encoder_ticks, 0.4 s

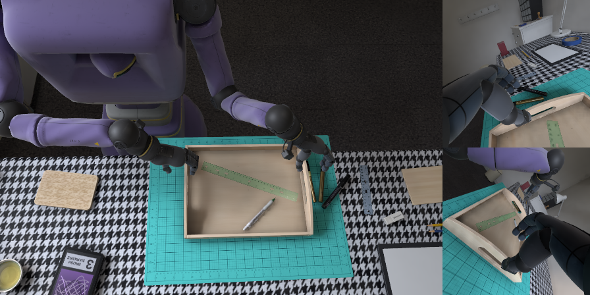R joints 82 -4 -83 83 57 -48 -3, 473 203 129, 28 14 -95, 3 99 15, 52, tips 17 6 106, 26 74 107, 7 74 107. L joints 30 13 31 113 155 95 -125, 475 575 134, 38 11 -92, 6 -99 -9, 52, tips 17 -6 106, 26 -74 107, 7 -74 107. Torso joints 264. Camera 776 269 1004, -39 5 -92, 4 100 4
2976,2004,1098,2989,2699,1496,2013,52,17,6,106,26,74,107,7,74,107,2390,2196,2396,3334,3807,3132,630,52,17,-6,106,26,-74,107,7,-74,107,264

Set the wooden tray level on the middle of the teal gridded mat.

3014,1989,1043,2970,2710,1519,1992,53,17,6,106,26,74,107,7,74,107,2415,2181,2413,3303,3795,3124,576,53,17,-6,106,26,-74,107,7,-74,107,263
